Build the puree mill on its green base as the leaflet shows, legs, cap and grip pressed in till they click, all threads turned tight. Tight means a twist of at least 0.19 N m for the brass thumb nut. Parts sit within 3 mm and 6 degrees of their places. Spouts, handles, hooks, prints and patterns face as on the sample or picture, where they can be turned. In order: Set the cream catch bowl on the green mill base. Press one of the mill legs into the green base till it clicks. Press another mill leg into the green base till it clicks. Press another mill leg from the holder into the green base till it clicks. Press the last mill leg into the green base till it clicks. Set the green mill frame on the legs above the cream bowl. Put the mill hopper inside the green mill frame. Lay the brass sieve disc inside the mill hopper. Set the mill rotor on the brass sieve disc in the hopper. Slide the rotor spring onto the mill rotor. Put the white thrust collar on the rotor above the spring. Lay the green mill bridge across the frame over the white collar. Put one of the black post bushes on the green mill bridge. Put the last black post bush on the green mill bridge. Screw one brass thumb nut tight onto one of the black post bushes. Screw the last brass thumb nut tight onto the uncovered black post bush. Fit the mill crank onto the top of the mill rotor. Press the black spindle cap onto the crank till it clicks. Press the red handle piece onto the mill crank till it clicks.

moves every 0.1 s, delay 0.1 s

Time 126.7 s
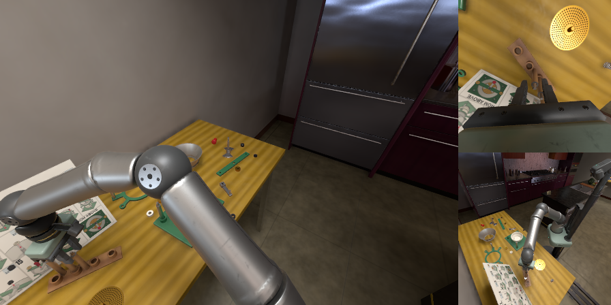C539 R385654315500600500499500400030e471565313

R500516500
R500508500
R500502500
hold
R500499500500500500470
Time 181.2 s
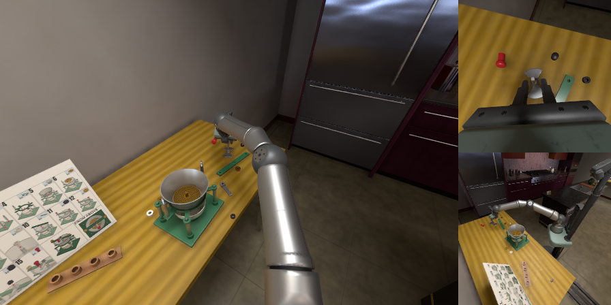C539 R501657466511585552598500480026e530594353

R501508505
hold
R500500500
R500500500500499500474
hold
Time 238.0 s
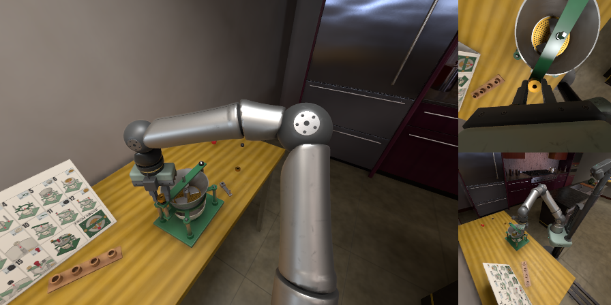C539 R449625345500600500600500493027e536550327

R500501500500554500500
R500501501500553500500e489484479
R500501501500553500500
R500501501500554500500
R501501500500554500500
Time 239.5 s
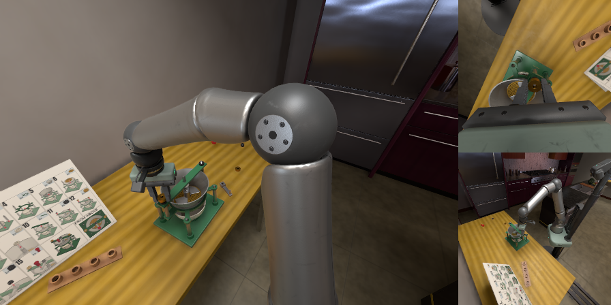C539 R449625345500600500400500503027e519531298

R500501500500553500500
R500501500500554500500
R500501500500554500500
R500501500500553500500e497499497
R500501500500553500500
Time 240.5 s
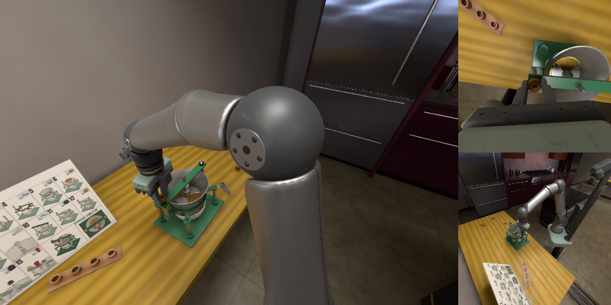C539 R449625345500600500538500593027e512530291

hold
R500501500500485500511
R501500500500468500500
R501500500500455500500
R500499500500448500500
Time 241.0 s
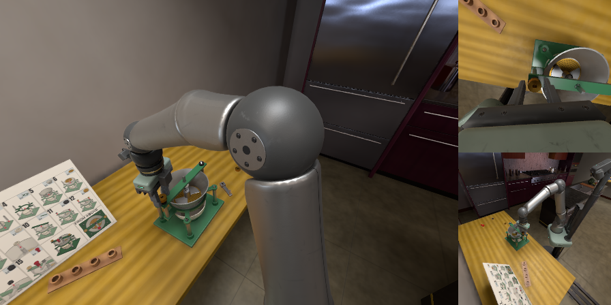C539 R449625345500600500521500598038e513530292

R499500500500445500500e507502507
R500500500500445500500
R501500500500445500500
R500500500500445500500
R500500500500445500500e507502510
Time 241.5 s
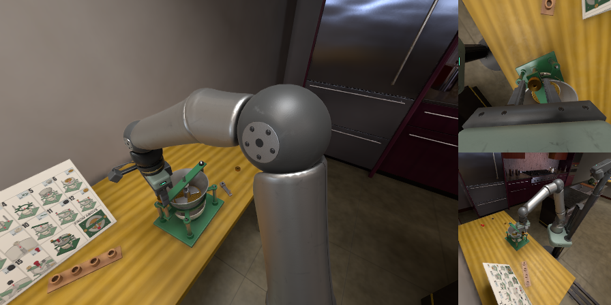C539 R449625345500600500427500568038e516530295

R500500500499445500500
R500500500500445500500
R499500500500445500500
R500500500500444500500
R500500501500445500500e511506514
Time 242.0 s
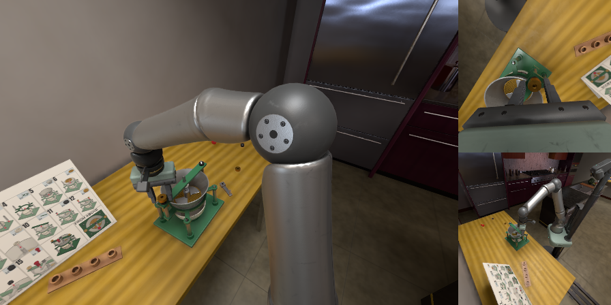C539 R449625345500600500405500470038e520532299

R500500500500445500500
R500500500500445500500
R500500499500445500500
R500501500500445500500e512510519
R500501500500445500500
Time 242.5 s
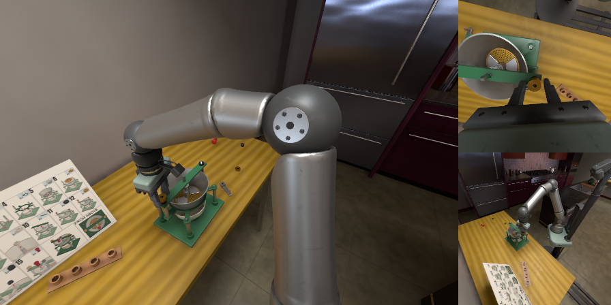C539 R449625345500600500470500405038e526535307

R500500500500445500500
R500500500500445500500e513515523
R500500501500445500500
R500500501500445500500
R500500499500445500500e511520524
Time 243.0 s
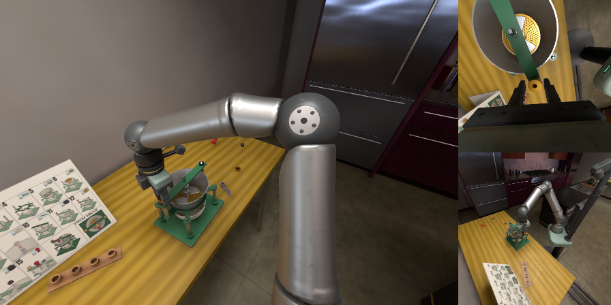C539 R449625345500600500576500435038e533543319

R500501500500445500500
R500501500500445500500
R500500499500445500500e507524522
R500500500500445500500
R500500501500445500500
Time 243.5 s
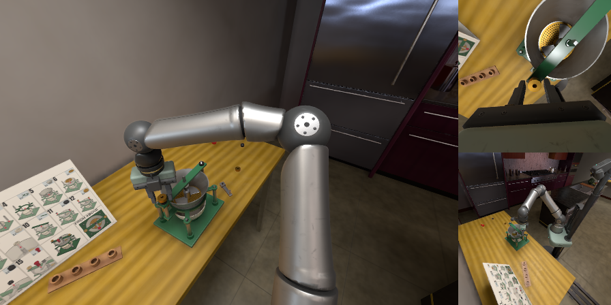C539 R449625345500600500597500525038e538555332

R500500499500446500500e503525519
R500501499500454500500
R500501500500466500478
R500500500500494500500
R500500500500524500500
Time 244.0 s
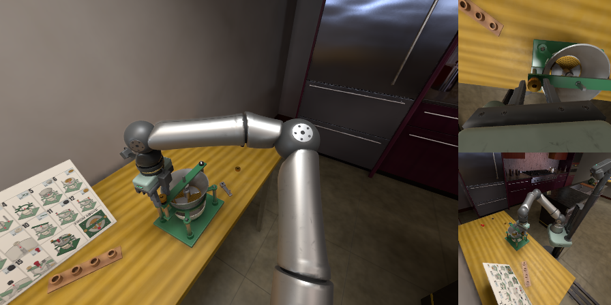C539 R449625345500600500530500595027e540566340

R500500500500543500500e498483488
R500500500500552500500
R500500500500554500500
R500500500500555500500
R500500500500555500500e493477479
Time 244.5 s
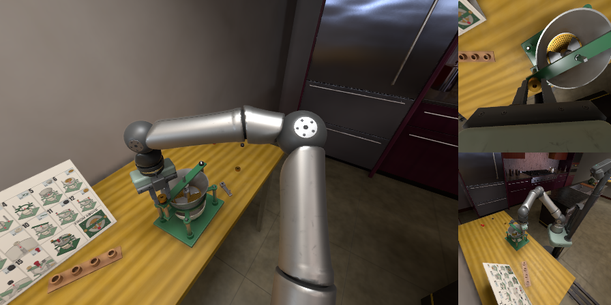C539 R449625345500600500588500548026e538557333

R500500500500555500500
R500500500500555500500
R500500500500555500500e490481478
R500500500500555500500
R500500500500555500500
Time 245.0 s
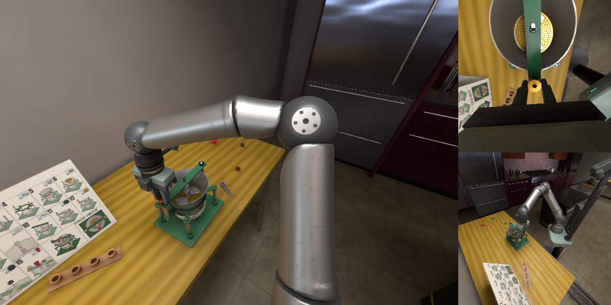C539 R449625345500600500590500456026e534544321

R500500500500555500500
R500500500500555500500e488487481
R500500500500555500500
R500500500500555500500
R500500500500555500500
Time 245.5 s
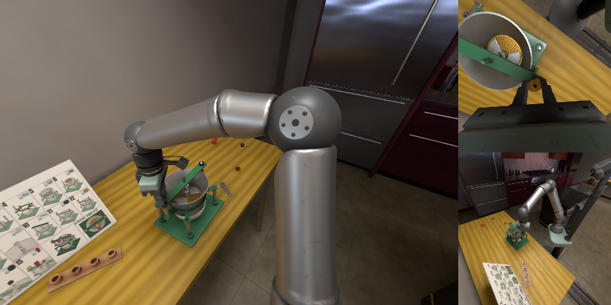C539 R449625345500600500494500400026e527536309

R500500500500555500500
R500500500500555500500e491496489
R500500500500555500500
R500500500500555500500
R500500500500555500500
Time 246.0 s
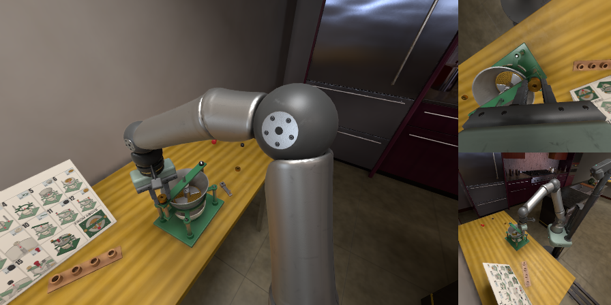C539 R449625345500600500410500457026e520532300

R500500500500555500500
R500500500500555500500
R500500500500555500500
R500500500500555500500e496499495
R500500500500555500500
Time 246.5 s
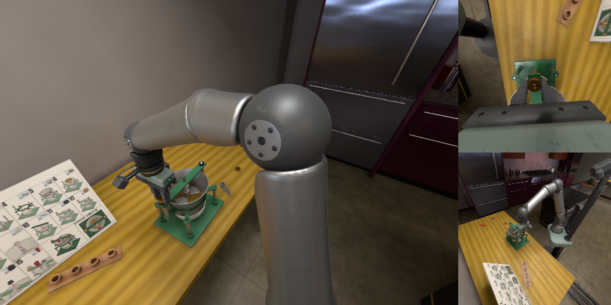C539 R449625345500600500418500557026e516531295

R500500500500555500500
R500500500500555500500
R500500500500554500500
R500500500500547500500
R500500500500537500500
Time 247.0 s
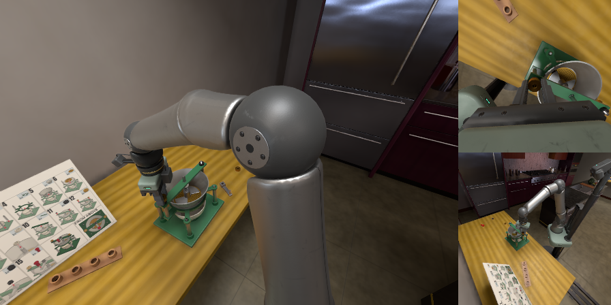C539 R449625345500600500509500600026e513530292

R500500500500521500500
hold
R500500500500501500500
hold
R500500500500497500511
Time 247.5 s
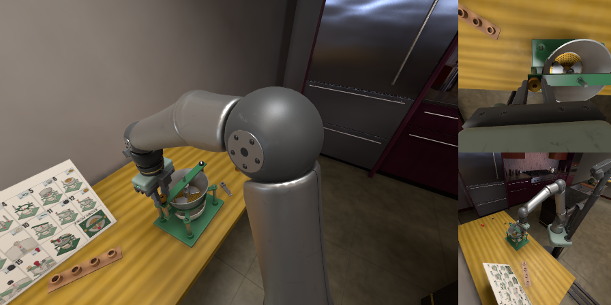C539 R449625345500600500543500590026e512530291

R500500500500484500500
R500500500500470500500
R500500500500457500500e506501507
R500500500500451500500
R500500501500461500500
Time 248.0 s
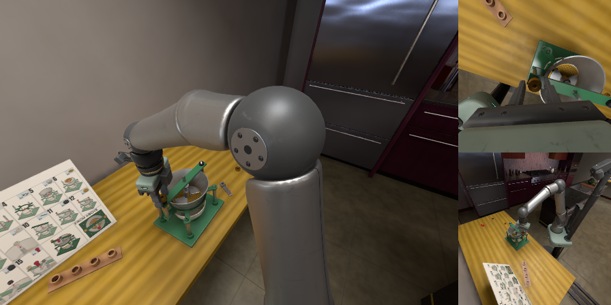C539 R449625345500600500502500600037e513530292

R500500500500475500500
R500500500500481500500
R500500500500482500500
R499500500500482500500
R500500500500480500500
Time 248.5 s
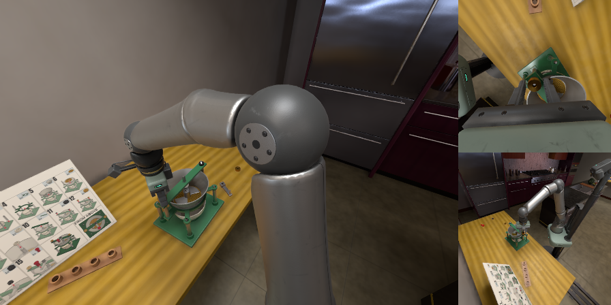C539 R449625345500600500450500587037e515530294

R501500500500467500500
R500500500500452500500
R500500500500446500500e508503510
R500500500500445500500
R501500500500445500500
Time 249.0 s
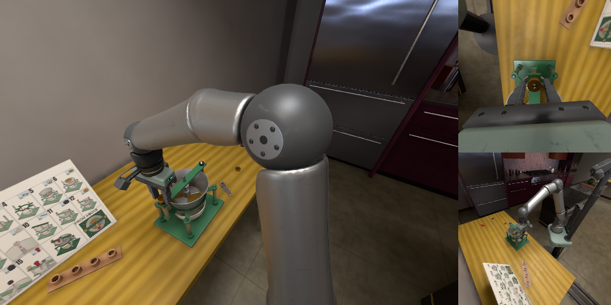C539 R449625345500600500405500532037e517531297

R500500499500445500500
R500500500500445500500
R500500501500445499500e509506515
R499501500500445499500
R500500500500445500500
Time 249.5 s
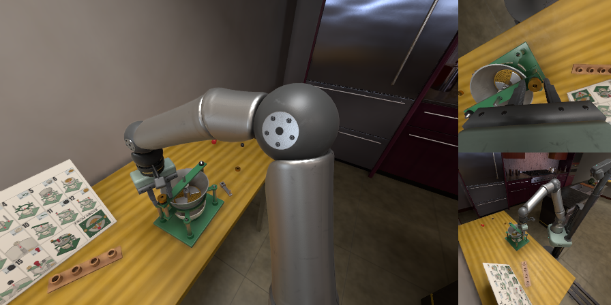C539 R449625345500600500426500433037e522533302

R500500500500445500500
R500500500500445500500e513510519
R500500500500445500500
R501500500500445500500
R500501500500445500500
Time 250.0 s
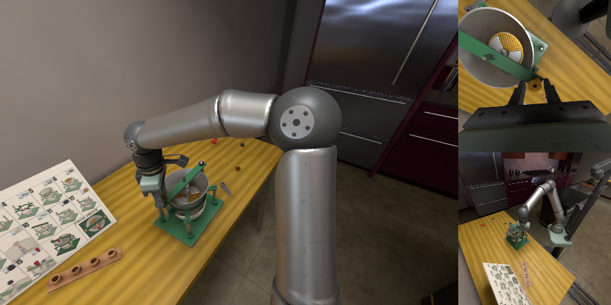C539 R449625345500600500523500403037e528537311

R500501500500445500500e513518525
R500500500500445500500
R500500500500445500500
R500500500500445500500
R500500500500446500500e508523524
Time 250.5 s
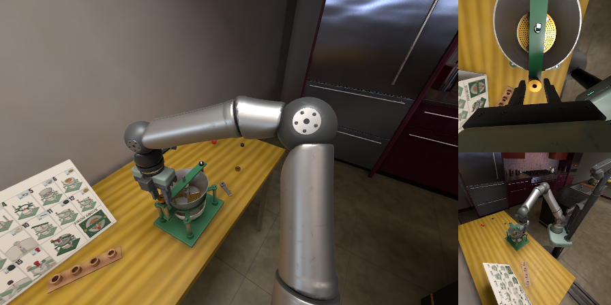C539 R449625345500600500593500463037e535547324

R500500500500445500500
R500501500500445500500
R500501500500445500500
R499500500500446500500e502526519
R499500500500454500500
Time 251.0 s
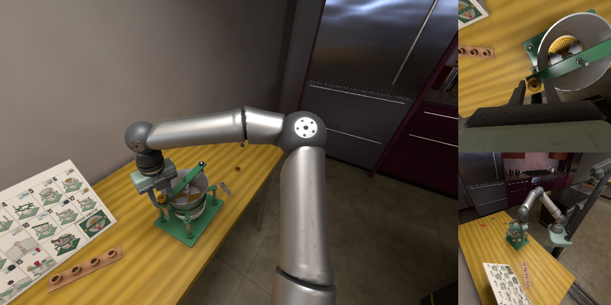C539 R449625345500600500571500571037e539560336

R500500500500466500478
R500500500500494500500
R500500500500523500500
R500501500500543500500e498482488
R500501500500552500500
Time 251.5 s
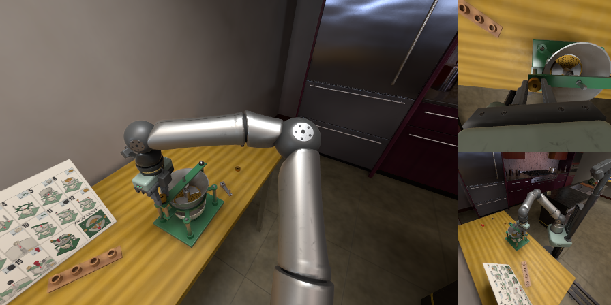C539 R449625345500600500545500590027e540564339

R500501500500555500500
R500501500500555500500e494477480
R500501500500555500500
R500501500500555500500
R500501500500555500500
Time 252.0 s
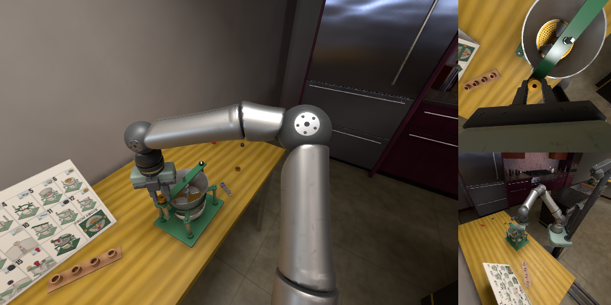C539 R449625345500600500598500518027e537551328

R500501500500555500500e490481479
R500501500500555500500
R500501500500555500500
R500501500500555500500
R500501500500555500500e488488480
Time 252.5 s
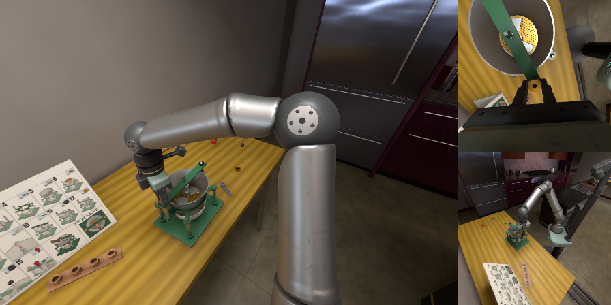C539 R449625345500600500555500416027e531540315

R500501500500555500500
R500501500500552500500
R500500500500539500500
R500500500500525500500
R500500500500519500500
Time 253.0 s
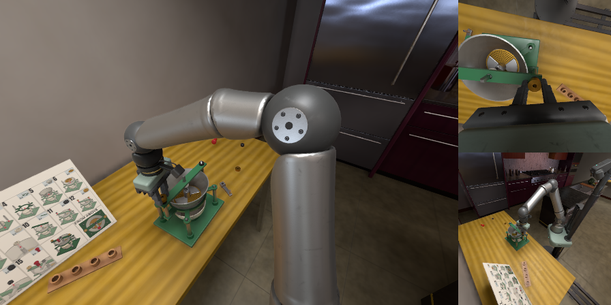C539 R449625345500600500463500407027e524534305

R500500500500518500500
R500500500500518500500
R500500500500521500500
R500501500500534500500e496498496
R500501500500547500500
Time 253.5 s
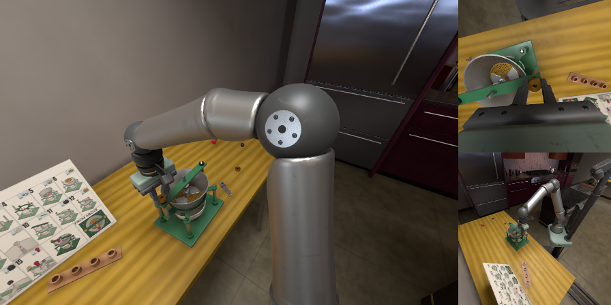C539 R449625345500600500431500428027e522533302

R500501500500554500500
R500501500500555500500
R500501500500555500500
R500501500500555500500
R500501500500555500500
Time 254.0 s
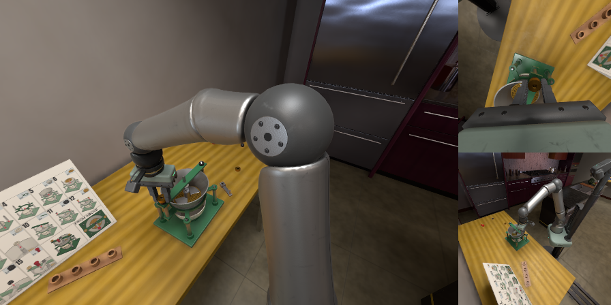C539 R449625345500600500402500518027e517531297

R500501500500555500500e496499496
R500501500500555500500
R500501500500552500500
R500500500500539500500
R500500500500526500500
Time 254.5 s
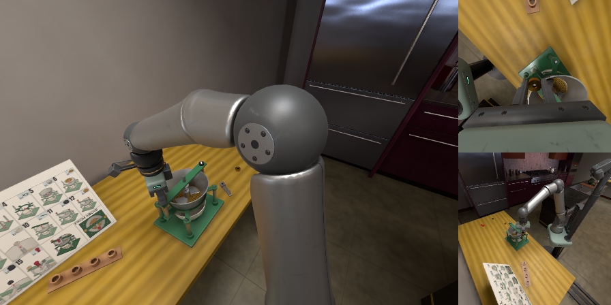C539 R449625345500600500466500594027e514530294

R500500500500520500500
R500500500500518500500
R500500500500518500500
R500500500500519500500
R500501500500525500500
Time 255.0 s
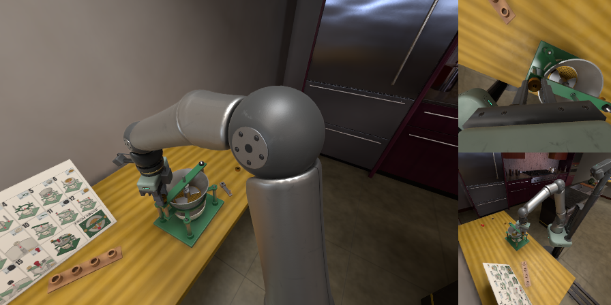C539 R449625345500600500508500600027e513530292

R500501500500530500500
R500501500500520500500
hold
hold
R500500500500485500511
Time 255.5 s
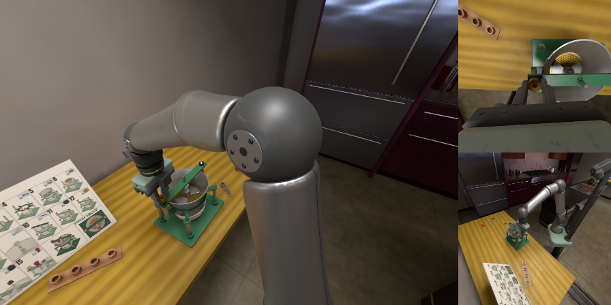C539 R449625345500600500543500590027e512530291

R500500500500468500500
R500500500500456500500e506501506
R500500500500448500500
R500501500500445500500
R500501500500445500500
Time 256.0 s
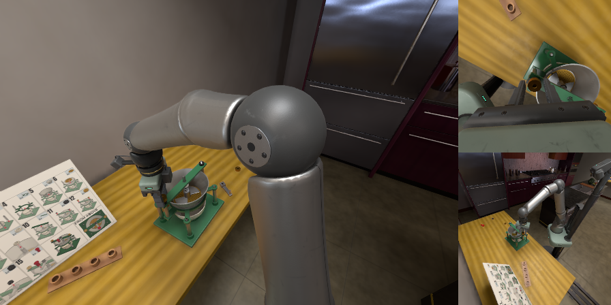C539 R449625345500600500482500598038e514530293

R500500500500445500500
R500500500499445500500
R500500500499445500500e508503510
R500500500500445500500
R501500500500445500500
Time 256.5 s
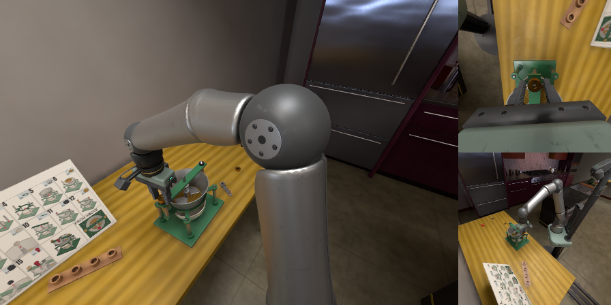C539 R449626345500600500409500542038e517531297

R500500500500445500500
R500500501500445500500e510504512
R500500500500444500500
R500500500500445500500
R500500499500445500500e511507515
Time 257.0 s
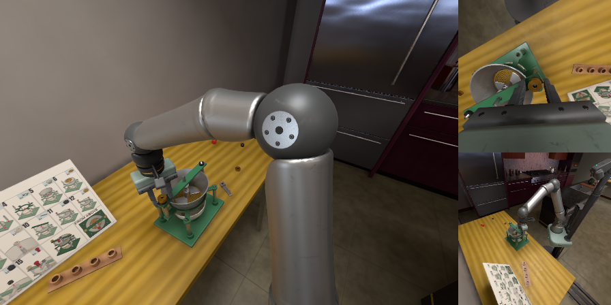C539 R449625345500600500426500433038e522533302

R500500500500445500500
R500500501500445500500
R499500500500445500500
R500501500500445500500e513513522
R500501500500445500500
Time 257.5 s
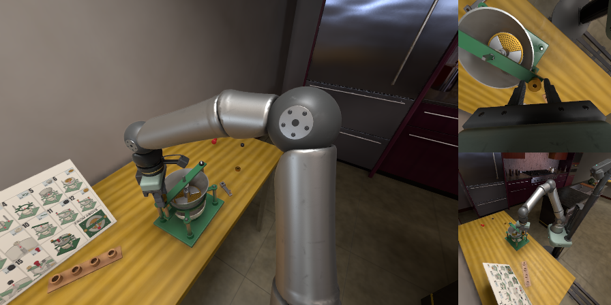C539 R449625345500600500523500403038e528537311

R500500500500445500500
R500500499500445500500e512519524
R500500500500445500500
R500500501500445500500
R500500500500446500500
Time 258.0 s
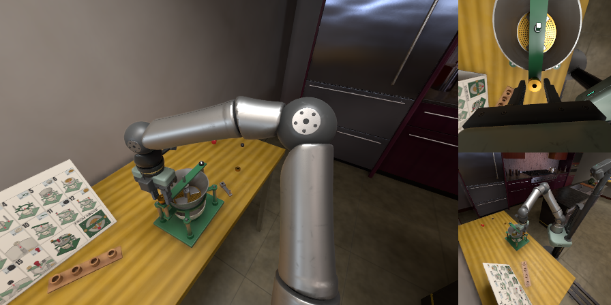C539 R449625345500600500596500473038e535547324

R500501500500445500500e507524523
R500501500500445500500
R500500500500445500500
R500500499500446500500e503525519
R500501500500453500500
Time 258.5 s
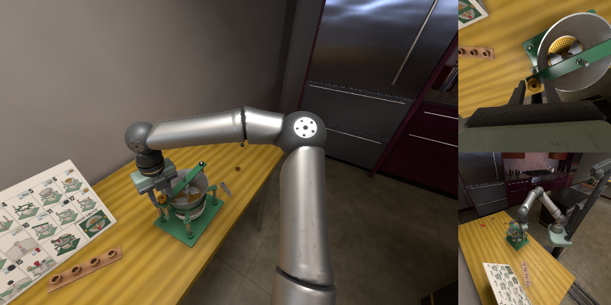C539 R449625345500600500571500571038e539560335

R500501500500466500478
R499500499500495500500
R500500500500524500500
R500500500500542500500e498483488
R500500500500551500500
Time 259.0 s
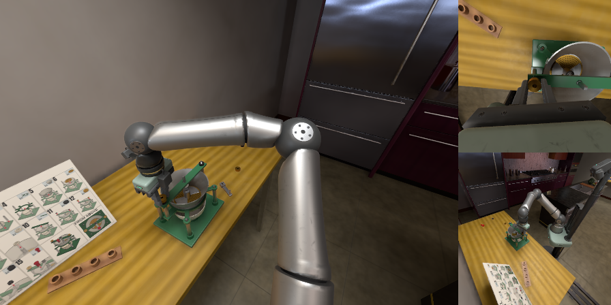C539 R449626345500600500545500589027e540564338

R500500500500555500500
R500500500500556500500
R500500500500555500500e493478480
R500500500500555500500
R500500500500555500500
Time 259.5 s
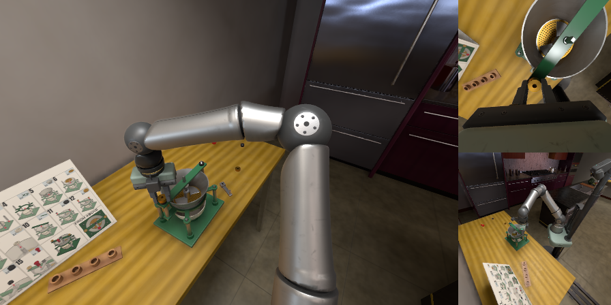C539 R449626345500600500600500507027e537551328

R500500500500555500500
R501500500500555500500e489483478
R501500500500555500500
R500500500500555500500
R500500500500555499500
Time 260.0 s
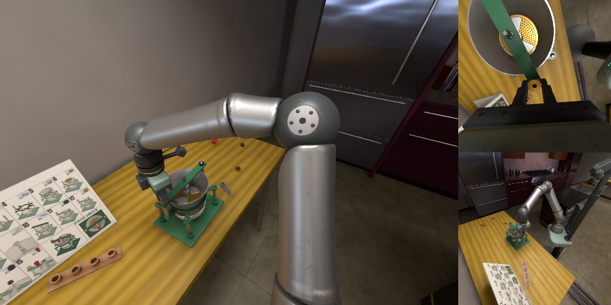C539 R449626345500600500555500416027e531540315

R501500500500555499500e487489482
R501500500500555500500
R501500500500555500500
R500500500500555500500
R500500500500555500500
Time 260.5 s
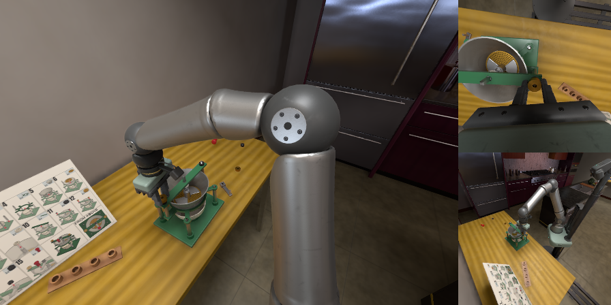C539 R449626345500600500463500407027e524534305

R500500500500555500500e492496490
R500500500499555500500
R500500500499555500500
R500500500500555500500
R500500500500555500500
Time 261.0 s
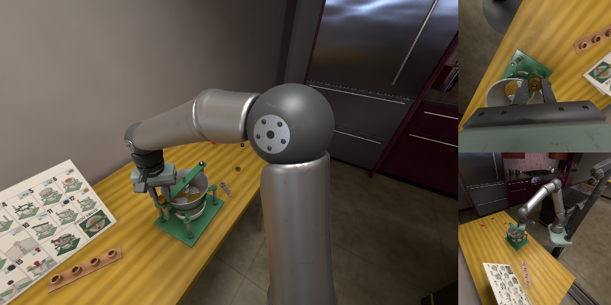C539 R449626345500600500401500487027e518532298

R500500500500555500500
R500500500500555500500e496499495
R500500500500555500500
R500500500500555500500
R499500500500555500500
